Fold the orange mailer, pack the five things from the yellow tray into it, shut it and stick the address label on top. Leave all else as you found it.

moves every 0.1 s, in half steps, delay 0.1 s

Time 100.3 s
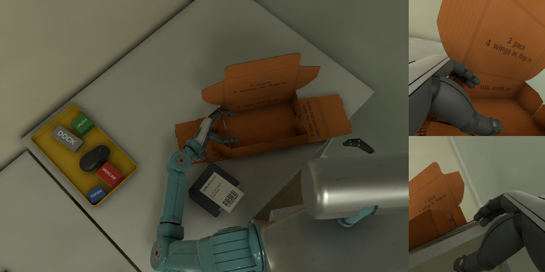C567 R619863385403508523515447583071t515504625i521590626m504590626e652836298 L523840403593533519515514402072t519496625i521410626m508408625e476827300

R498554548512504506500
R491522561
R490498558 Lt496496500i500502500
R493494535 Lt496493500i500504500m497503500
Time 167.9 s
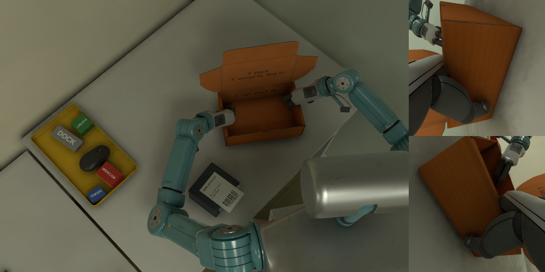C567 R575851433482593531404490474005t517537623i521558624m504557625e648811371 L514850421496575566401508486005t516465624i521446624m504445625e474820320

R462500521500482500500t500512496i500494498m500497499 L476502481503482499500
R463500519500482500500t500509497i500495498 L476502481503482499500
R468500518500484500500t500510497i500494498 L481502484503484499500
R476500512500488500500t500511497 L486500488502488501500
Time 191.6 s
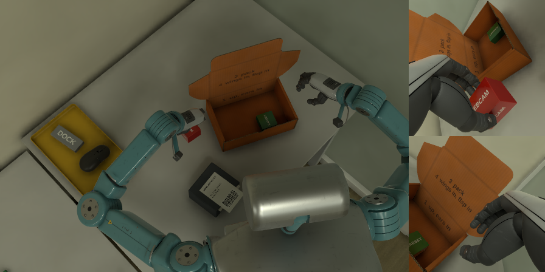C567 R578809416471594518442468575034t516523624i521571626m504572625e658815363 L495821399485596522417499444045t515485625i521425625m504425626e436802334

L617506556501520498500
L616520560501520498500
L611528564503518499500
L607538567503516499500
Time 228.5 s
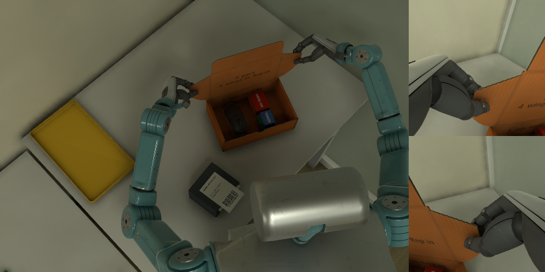C567 R575812450424565492490500599003t515538625i521557626m504555626e640805365 L492812422565565540552501415001t515462625i521448626m504445625e458818319

R499500463499562502500t500505498i499495498m500494498 L523500473500436500500t500499499i500503499m499500500
R492500455499560502500t501511495i499490496m500490496 L533500472500438500500t501490497i500507497m500502498e572534499
R485498450501558503500t502516494i499489496m501489495 L543500468501442498500t503482495i499509497m500503498e555516510
R476496451501548503500t504515494m501488494 L550500472501452498500t504478492i499512495m501506497e540500523
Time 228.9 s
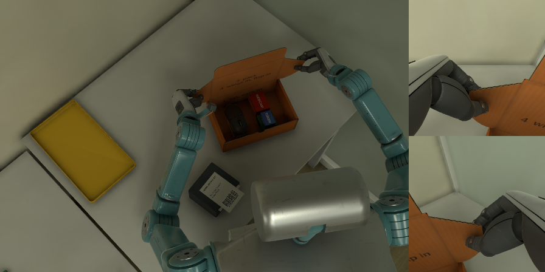C567 R575812442429565526534499594000t513540623i521552624m503556626e643814355 L497812416541564565584501446000t513461624i521450626m504445625e471825319

R464498457499536502500t505513495 L556500484502462501500t505480493e539490534
R456498464499526502500i499490495m501490495 L559500494500474500500t504483493i497517493e540484536
R456498468499520502500t503514495m501493497 L557500502500482500500e542486533
R467500481i500489495m500496498 L540500505500492500500m500502499
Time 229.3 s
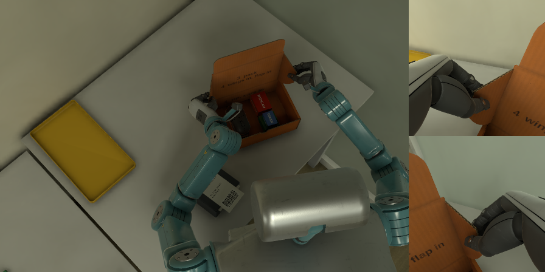C567 R568812435436564543555499584000t518539624i520556625m504552625e634820353 L506812414525564573594501467000t519461625i528447627m505449623e479823325

R478502491497500501500
Rt497515494
hold
R489500499499490502500t497510496i499489496m501496498 L510500503500510500500t498485495i492515495
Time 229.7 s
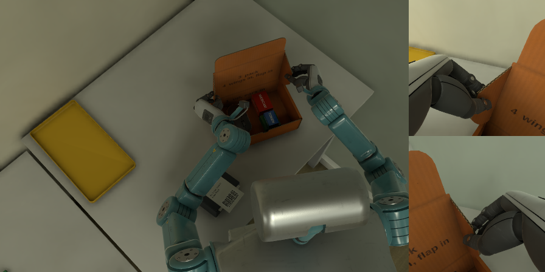C567 R568812435438564545557499582000t519540624i521558626m503552625e632821354 L507812415523564573595501470000t520462625i528447627m505450623e480822326

R505502507497480501500t499503499i500496499m500499500 L494500504500528500500t499495499i497505499e455496488
R525502517497466501500t500499500i500501500m500501500 L473498504499546502500t500501500i501500500
R534502531496452500500t500499500i500502500m500502500 L460496500497558501500t501501500i502499500m500498500e395486464
R536502539496442500500t500498500i500503500m500503500 L454492494498560499500t501502499i502498500m500497500e391478458
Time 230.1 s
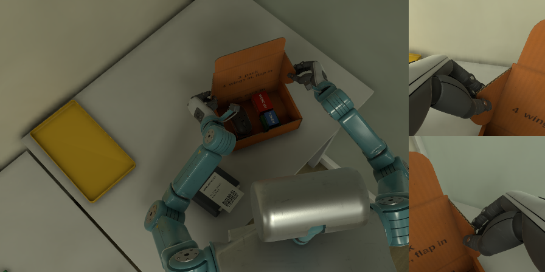C567 R572812437430565529539500592003t519538624i521559626m503553625e641816354 L503812414541565564584500445001t519464625i528445627m505449623e466821321

R545492535499438502500t500497500i500503500m500503500 L446486490500556500500t500502499i501498500m500497500e395468455
R561480525499438502500t500494500i500506500m500507500e549438518 L442484486500554500500t499505500i499493500m500493501
R572474530499444502500t498488500i500510500m500514500 L439480491500548500500t497510500i498486500m500487502
R567474546501452503500t497484501i500514500m500514500 L438482506500540500500t497514500i496484500m500485502
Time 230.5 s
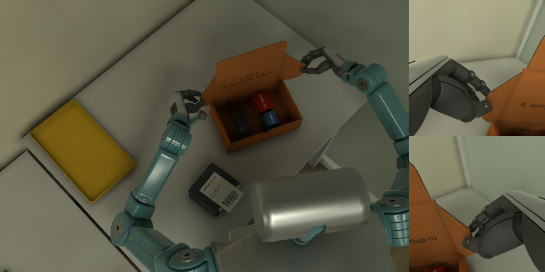C567 R583809443424565496496501600016t519532624i521565626m503561625e651803359 L492809411562565543557500418014t519469625i527438627m504441624e446813313

R529488562502464501500t497484501i500513500m501515501 L448492536501530498500t497516500i496485499m500484502
R487500574502474501500i500507500m501511500 L460502560499522497500i497490499m500486501
R473508556500484500500t499495500 L476506551498514499500t499506500i497494499m500492500
Rm500503500 L491502522t499502500m500496500
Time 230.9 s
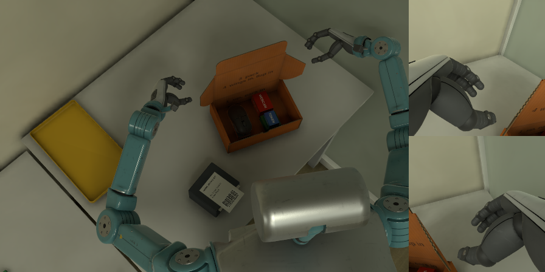C567 R584808456425563480475501597045t516517625i521577626m504576625e637794372 L483808421570564531541499409045t516484625i523423626m504424626e443806317

R501502503 L502500501502500501500i498500500
R503500499501502498500
hold
L499500502
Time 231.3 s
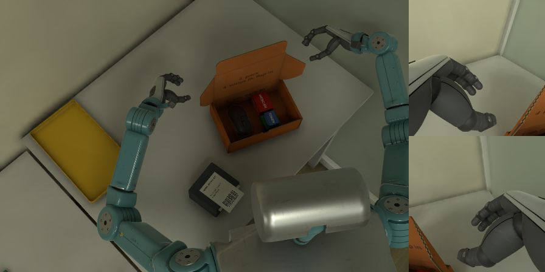C567 R585808456426564481475500597045t516517625i521577626m504577625e637794372 L484808421570564532541500409046t515484625i521423626m504423626e443806318

R500500500
R492502498 L508502502
R468508488500498500500 L532508508500498500500
R447514480500496500500 L552512513500496500500
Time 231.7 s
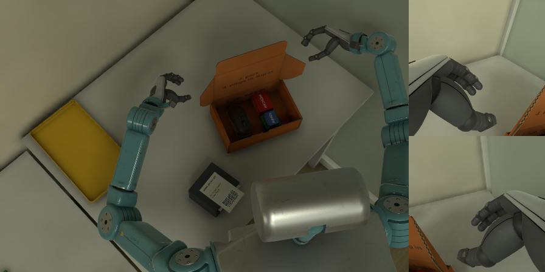C567 R582809455426564481475500597045t516517625i521577626m504577625e636795372 L486809422569564532542500409046t515484625i521423626m504423626e445807319

R443512480 L555512519
R452508480 L547508518
R465504471 L540504505
R475502460 L539504491
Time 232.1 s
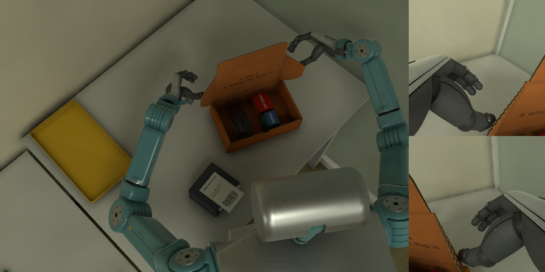C567 R572811450426564480474500597045t515517625i521577626m504577625e636800370 L497811425569565533543500410046t515484625i521423626m504423626e451809323

R473500461t500499500 L538502483
R465500471 L535502484
R456500484 Lt502501500
R459500492t503498500 L508500497
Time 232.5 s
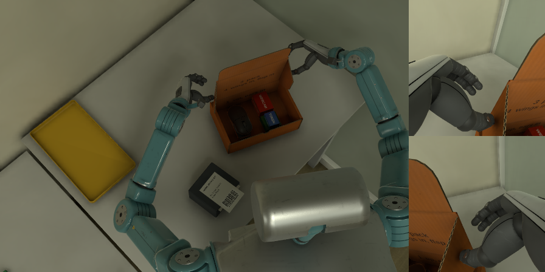C567 R565811444426564480474500597045t512517624i521577626m504577625e636803368 L503811422569565533543501410044t513482624i521423626m504423626e453811323

R474500498t504498500
R489498499 Lt503503500
Rt505499500 L504500500
Lt504504500
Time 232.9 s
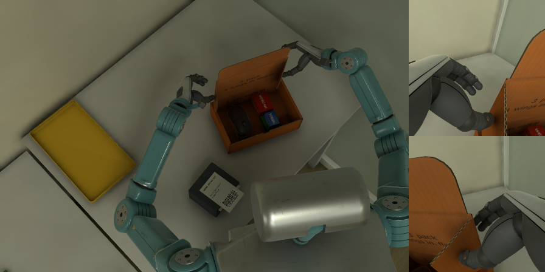C567 R562811443426564480474500596047t514515624i521577626m504577625e635803368 L503811422569565533543501410044t514482624i521423626m504423626e453811323

R499500502t504501500
hold
hold
R498500499504500502500t502500500i500497500m500497500 L505502496504500502500t502500501i500504500m500503500
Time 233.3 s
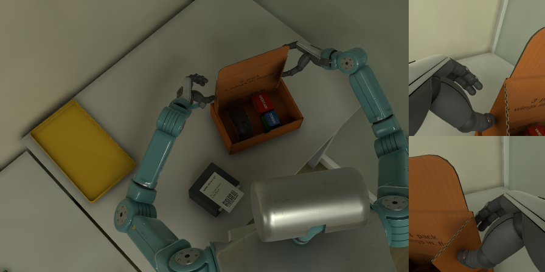C567 R562811443426564480474500596047t515515624i521577626m504577625e635803368 L503811422569565533543501410045t514483624i521423626m504423626e453811323

R497500496509500505500t501500500i500495500m500495500 L506504492508500502500t501496501i500507500m500505500
R496500494512500504500t500500501i500494500m500495500 L505506489510500503500m500505500
R496502494510500503500i500494500m500495500 L505508489512500504500t500496500i500505500m500505500
R497502496510500503500i500494500m500495500 L505508489512500504500t500496500m500505500
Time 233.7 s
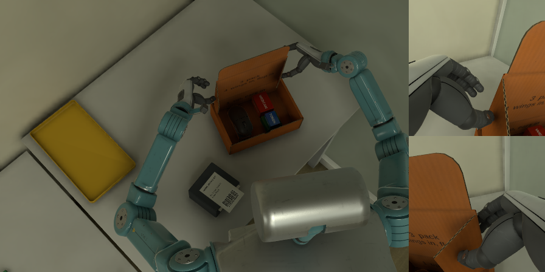C567 R561811442425564484473493596042t514514625i521571626m504572625e636806366 L504812420567564537543508410033t515477624i521430626m504428626e453814320

R497504496511500505500t501501500i500494500m500495500 L505508491510500503500t501495499i500506499m500503499
R497502496511500505500i500494500m500495500 L505504496505500503500t502487497i500510497m500505498
R496502494510500503500i500494500m500495500 L503502499t501501501i500499500m500501500
R496500494510502503500i500494500m500495500 Lt500505502
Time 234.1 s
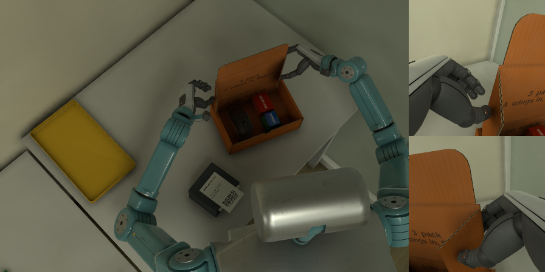C567 R561811442423563488473485595035t515515625i521564626m504566625e637808364 L504812419566563540542512410017t515467622i521437624m504433624e453815318

R496502494509500505500i500499500m500495500 Lt500510502i500494501m500498501
R496502495511500505500m500495500 Lt501508501
R496502495510500503500m500494500 Lt502508501
R497502496506500501500m500494500
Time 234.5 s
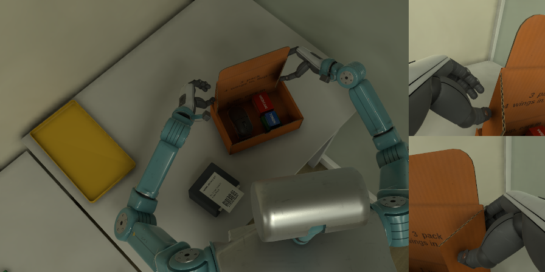C567 R560811440421561493474478594032t515515625i521563626m504560626e638811361 L504812419566563540542513410027t514474624i521432625m504431625e453815318

Rt501508499i500496499m500499499e505498498 L504502500
Rt501512498i500493498m500499498 L516502504
Rt501514498i500492498m500498498 L529502508t503504501
Ri500494498m500495498 L535502511
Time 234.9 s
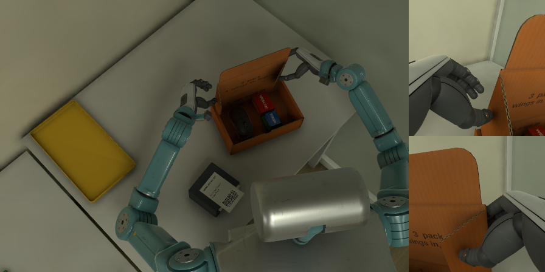C567 R560811440421561494474476594022t515521624i521559625m504559625e638810361 L507812420566563540542513410030t514477625i521431625m504431625e454816319

Rt501509499i500494498m500494498 L537502512t503502501
Rt501508499i500493498m500494498 L536500514
R502500496502500501500t501508499i499493498 L536502509503498499500t503500500e520504513
R506506480511500505500t501509498i499493498m501495499 L531508484513498505500t504499500
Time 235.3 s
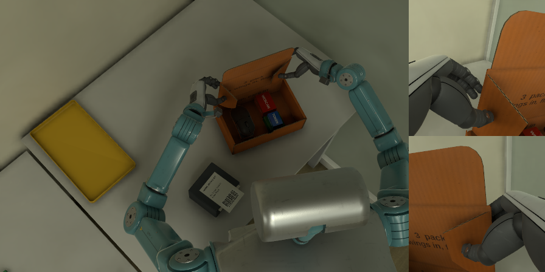C567 R560811440421561494474476594011t515528623i521554624m504554623e639811361 L514813422566563541543513410032t514479625i521431625m504431625e459816322

R513514462520500508500t501509498i499493498m501495499 L525516461525500508500t504498500
R517522450525500508500t501509498i500492498m500495499 L520522452529500510500t503498500
R516528452526500511500t501508498i500491497m500494498 L518526457529500510500t502497499
R514534455526500511500t501509498i500490497m500493498 L515532463530500511500
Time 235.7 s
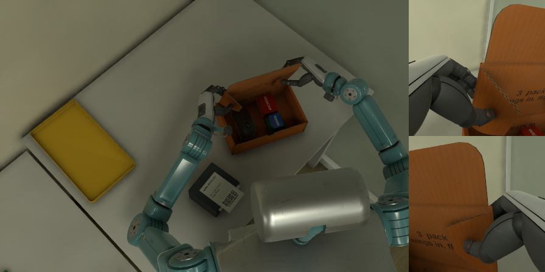C567 R563814432417555504477458588004t515532622i521551624m504551624e644818350 L518817414562559552541532415030t516477625i521431625m504431625e461825311

R513542457527498509500t500511497i499489496m501492497 L513534466530500511500
R511548461525498508500t500512497 L513536471529500510500t501497500
R510550467523500507500t501514496m500492496 L510536476527500509500t500495499i500502499m500502499
R506540480514500503500t501516495i499491496m500491496 L507524486517500506500t500489498i500505499m500503499
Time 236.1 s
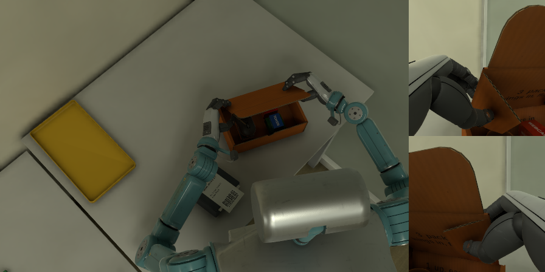C567 R566820424413547514481440578004t515531623i521548623m505551624e644826337 L520824407557551564538553424030t515477625i521432625m504431625e467833298

R500526496504500500500t502518495i499491496 L502510496t501484496i500508498m500505498
Lt502486497
Rt503520493m500490495 Lt502492498m500504499
R498510499t503521492i498490495m499489494 Lt502498500i500500501
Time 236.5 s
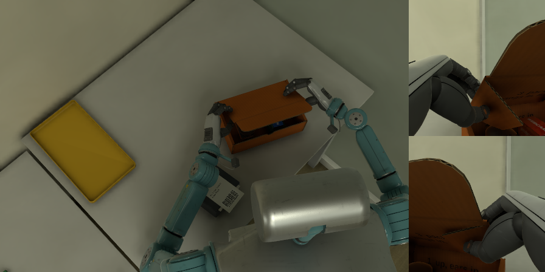C567 R566822424413546516481438576004t514531623i521547623m506552625e642828335 L521825407557550565537555425018t513468623i521438623m504433624e468834296

Lt502500500i500498501m500502500
L493496496t501500500i500499500m500501500
Rt506521493 L481492488t500499500i500501499m500499500
L472488481t500499500i500500499
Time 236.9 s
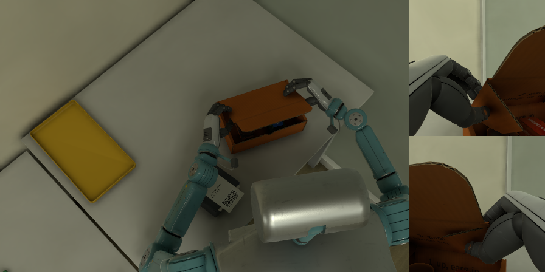C567 R566821423412546515481438576004t511530623i518547623m501552625e642828335 L519824405557550565537555425020t513470623i521438624m504433625e466834295

L469486482t501500500i500498500m500497500
L465484480t501502500i500497500m500497500
L456480475500500500500t501504500i500496501
L472456476496502507500t501505500i500495501e438464502
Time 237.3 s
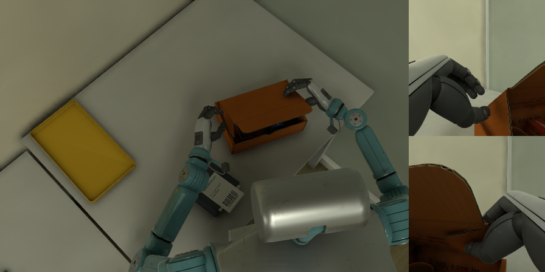C567 R566822423412546515481438576004t511530623i518547623m501552625e642828335 L511820400557550565537555425024t513472623i521435624m504430625e458831290

L506418483490506524500t501505501i500495502m500499501
L542396492483512536500t501504501i500496501
Ri502492496 L564394502480520544500t501503501
L582412511482530552500i500498500
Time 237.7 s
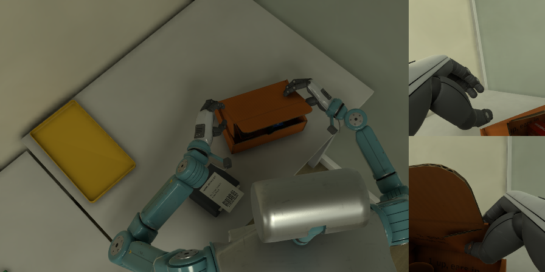C567 R566822423413546515481438576004t511530623i518547623m501552625e642828335 L517801398548568555518554418032t514477624i521430625m504429626e448817310

L600438520486544558500i500499500
L607466524491554561500m500499500
L604486520497558562500
Rt507522492i500493497m503488494 L598500515502560562500
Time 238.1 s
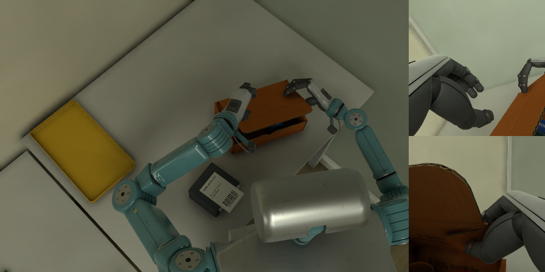C567 R566822423413546515481438576004t512530623i520546623m502552625e642828335 L538793401528589535464544418034t515478624i521429625m504428626e456795337

L592508509503562560500
L588512505504562558500
L582516497506560557500
L571526494507554553500
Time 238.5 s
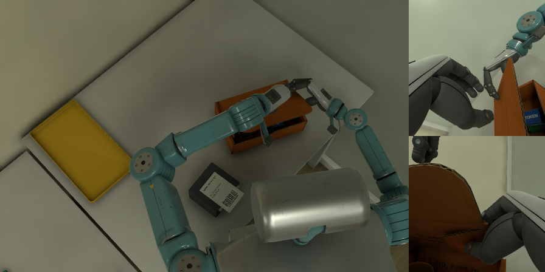C567 R566822423413546515481438576004t512530623i520546623m501552625e642828335 L556796401501595531418519446034t515478624i521429625m504428626e471779350

L553540493505544543500
Ri500494497m504487493 L531538496503530529500
L513520497503514513500
L502506501
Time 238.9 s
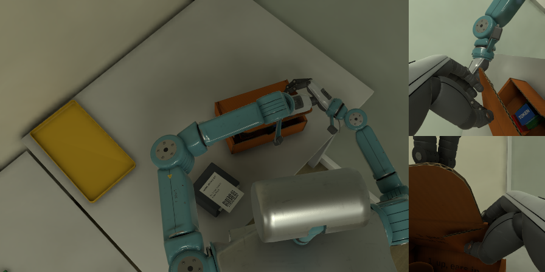C567 R566822423413546515481438576004t512530623i521546623m501552625e642828335 L563802400487593535406499467034t515478624i521429625m504428626e481775353

hold
hold
hold
L511516492
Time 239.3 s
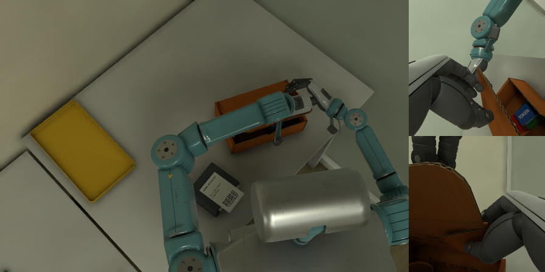C567 R566822423413546516481438576004t513530623i521546623m502552625e642828335 L563803400487593536406500467034t515478624i521429625m504428626e481775353

L523532485
L528542485
L524548488
Rt508525492i500497498m503486492 L518550491i501497501e510520498
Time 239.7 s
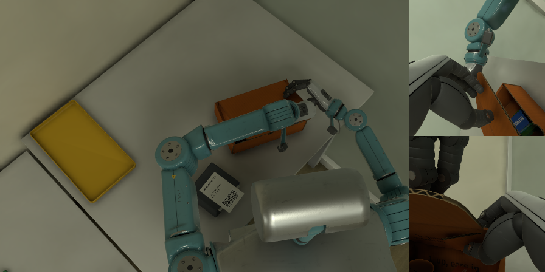C567 R566823423413547515480438576005t511528623i520544622m502552625e642828334 L568810397487593536406500467032t515478624i521432624m504428626e483779352

L516552490i501495501e505510498
L514556491i501493502e504504500
L509556496i501492502e504512497
L500550513i501494501e504518497
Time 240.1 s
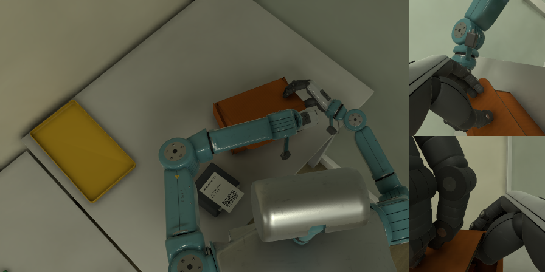C567 R566824423413546515481438576004t513529624i521545622m508551625e641828334 L570820396487593536406500467035t513478624i521427626m504428626e484781352

L492542529t503499500i500499500
Rt509524491i499497499m497487492 L483534541i500502499
L480526544e500496500
L484518530i500502500m499497502e499490502
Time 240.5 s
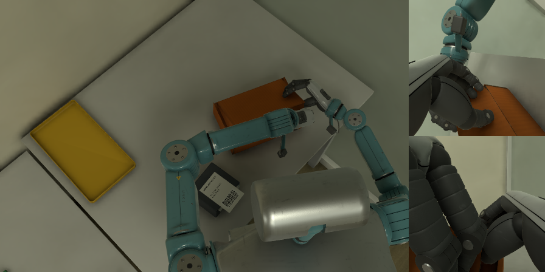C567 R566823424413546515481438576004t513530623i521546623m506551625e641828335 L569826402488593535405500468033t515478624i521428625m505431624e485782352

L489508517m499496502
Lm498494503
L493506510m499493503
Lm499492503
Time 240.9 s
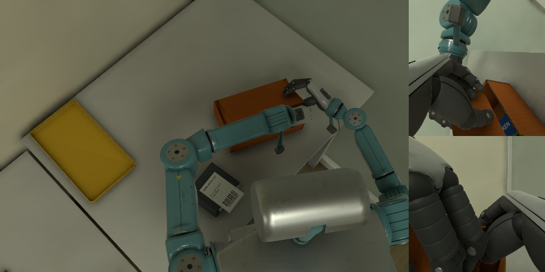C567 R566823424413546515480438576004t513530623i521546623m505551625e641828335 L568827403488593536405500468032t515478624i521428626m504432624e485782352

Rt510524491 Lm499492503
Lm499491503
R503504495500502500500 L495510506m498491504
R504510493502502501500 L493520505m498491503
R503514490504502502500 L492524503m499492503
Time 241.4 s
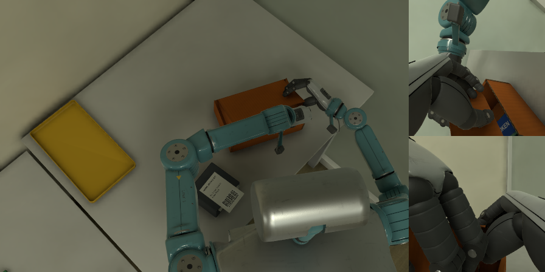C567 R566823424412546515481437575004t513530624i521546623m505551625e640829334 L568828403488593536405500468034t515478624i521428626m504429625e484783352

R503516490504502502500 L489522499m499493502
R503518490504502502500 L488518496m499495502
R503518490504502500500t511524491m500486491 L489514495m499498501
R503520490503502499500 L490508493m499501500
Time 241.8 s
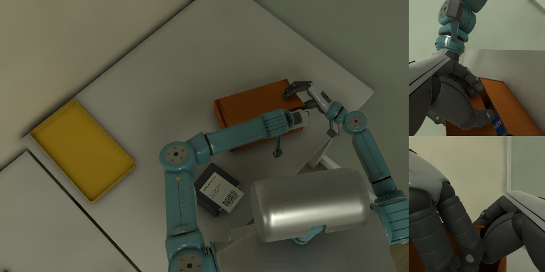C567 R566825423411543518482433572004t513530623i521547623m505552625e637832331 L567832402488593536405500468037t515478624i521428626m504422627e483785351

R503522490502502501500 L491502491m499503499
R505524491502502501500m501487493 L493496487m500505498
R504526493501500498500 L494490486m500505498
R503522495499500497500 L494490490m500505499
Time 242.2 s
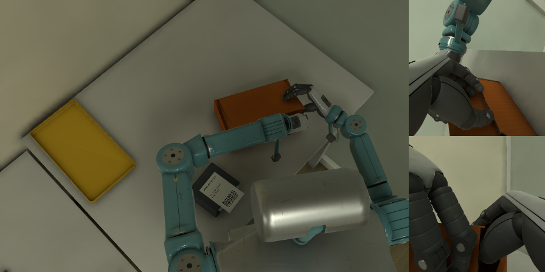C567 R567827421411540521484429569005t514531623i521547623m505554625e634834329 L566832399488593535405500468036t515478624i521428626m504425626e481785351

Rt510522492m500484492
Rm500483491
R500514496m500482490 L500500500
Rm500483491
